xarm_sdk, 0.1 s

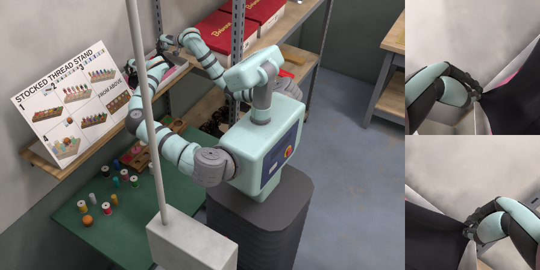R 665 -221 501, 47 10 -88, 88 -1 48, 0, tips 14 35 103, 19 46 105, 4 47 104. L 647 -24 495, 47 1 -88, -88 -4 -47, 0, tips 13 -38 103, 21 -45 105, 3 -43 103. Base. Camera -491 890 1544, 45 -54 -71, -78 -62 -2
right.set_servo_cartesian([664.7, -221.3, 501.3, 151.5, -5.1, 92.1])
right.set_gripper_position(0)
right.move_thumb(13.9, 34.6, 103.3)
right.move_index(19.5, 45.7, 105.4)
right.move_middle(3.6, 47.2, 104.4)
left.set_servo_cartesian([647.0, -23.8, 495.3, -152.0, -0.3, -87.7])
left.set_gripper_position(0)
left.move_thumb(13.3, -38.5, 102.5)
left.move_index(20.9, -44.6, 105.4)
left.move_middle(3.1, -43.4, 103.4)
base.move(0.0, 0.0, 0.0)

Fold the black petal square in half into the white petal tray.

right.set_servo_cartesian([675.0, -220.7, 492.4, 152.0, -4.9, 92.0])
right.move_thumb(15.0, 51.7, 95.4)
right.move_index(16.6, 31.0, 98.4)
right.move_middle(3.9, 42.0, 101.6)
left.set_servo_cartesian([656.1, -23.0, 487.6, -152.0, -0.2, -87.8])
left.move_thumb(15.4, -54.1, 94.9)
left.move_index(16.7, -30.8, 98.9)
left.move_middle(3.7, -40.0, 101.8)
base.move(0.1, 0.0, 0.0)
